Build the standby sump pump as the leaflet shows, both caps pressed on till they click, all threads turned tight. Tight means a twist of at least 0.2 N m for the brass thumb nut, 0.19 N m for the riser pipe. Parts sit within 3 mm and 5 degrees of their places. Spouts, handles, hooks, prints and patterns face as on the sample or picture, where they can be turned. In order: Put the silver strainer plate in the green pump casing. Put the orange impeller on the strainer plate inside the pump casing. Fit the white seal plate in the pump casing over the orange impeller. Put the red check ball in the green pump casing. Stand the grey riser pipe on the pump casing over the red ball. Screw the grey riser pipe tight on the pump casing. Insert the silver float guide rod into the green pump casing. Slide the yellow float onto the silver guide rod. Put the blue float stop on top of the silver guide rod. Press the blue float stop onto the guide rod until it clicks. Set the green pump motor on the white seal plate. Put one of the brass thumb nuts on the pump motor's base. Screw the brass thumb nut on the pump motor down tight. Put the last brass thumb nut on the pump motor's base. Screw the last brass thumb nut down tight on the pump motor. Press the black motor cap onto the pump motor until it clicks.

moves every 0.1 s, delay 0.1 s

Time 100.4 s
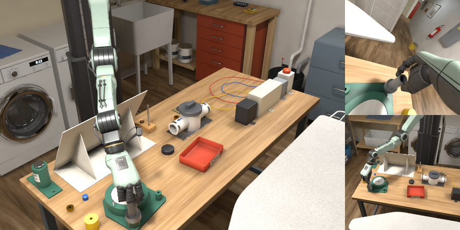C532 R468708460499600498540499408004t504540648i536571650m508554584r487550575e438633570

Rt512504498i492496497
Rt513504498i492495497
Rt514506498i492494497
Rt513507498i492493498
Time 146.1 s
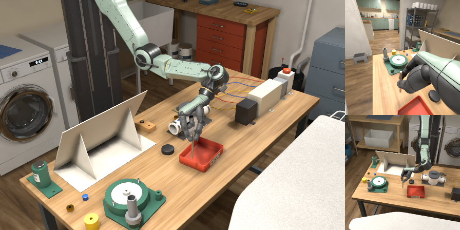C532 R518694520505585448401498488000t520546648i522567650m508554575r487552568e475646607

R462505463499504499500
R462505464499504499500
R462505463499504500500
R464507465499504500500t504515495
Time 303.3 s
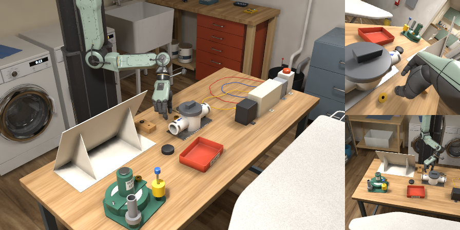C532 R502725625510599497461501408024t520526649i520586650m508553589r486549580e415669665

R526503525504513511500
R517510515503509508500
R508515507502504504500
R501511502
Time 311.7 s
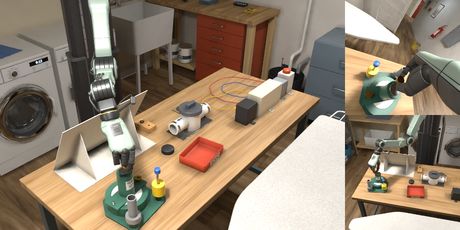C532 R456693479499600503548504412009t520537648i521576650m508554576r486551567e431650588

R471523477500490500500
R483539486500490500500
R493545494499491500500
R499543499499493500500
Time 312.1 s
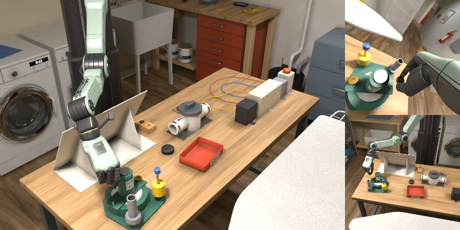C532 R449709474499600504560504420009t520537648i521576650m508554576r486551567e426643579

R501535502
R501524501499499501500
R501512501
R501504501
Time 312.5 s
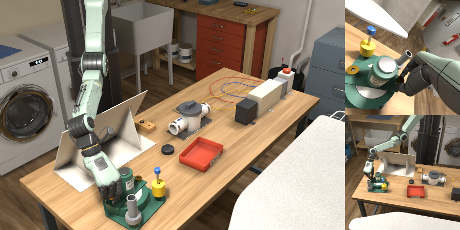C532 R449718474498600503562504421009t520537648i521576650m508554576r486551567e426641577

hold
hold
hold
R500502500
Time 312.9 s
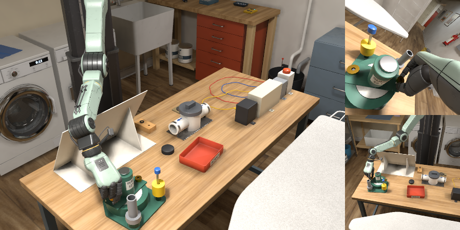C532 R449718474498600503562504421009t520537648i521576650m508554576r486551567e426642577

R500505500
R500505500
R500505501
R500505500
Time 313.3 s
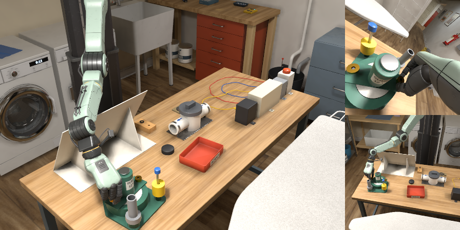C532 R449720474498600503562504421009t520537648i521576650m508554576r486551567e426641576

R500506500
R500500500
hold
hold
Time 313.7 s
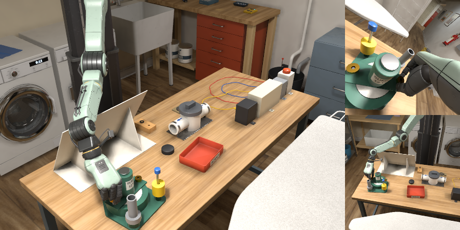C532 R449720474498600503562504421009t520536648i521576650m508554576r486551567e426641576

hold
hold
hold
R500496501
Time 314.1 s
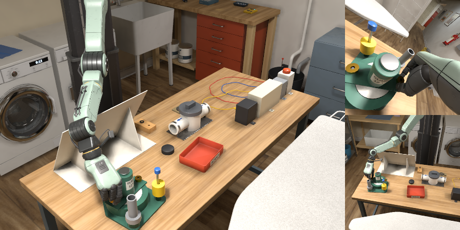C532 R449720474498600503562504421009t520537648i521576650m508554576r486551567e426641576

R500493501
R499494501
hold
R500499500
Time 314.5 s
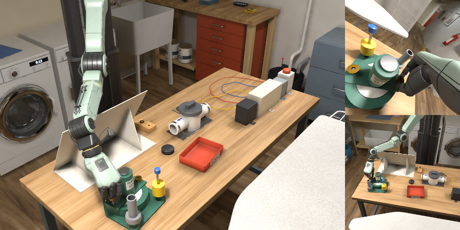C532 R449718474498600503562504421009t520537648i521576650m508554576r486551567e426642577

hold
hold
hold
R500501500
R500502499
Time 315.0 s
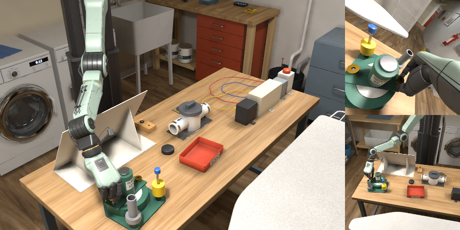C532 R449718474498600503562504421009t520537648i521576650m508554576r486551567e426642577

R500503499
R500505500
R500506500
R500505500
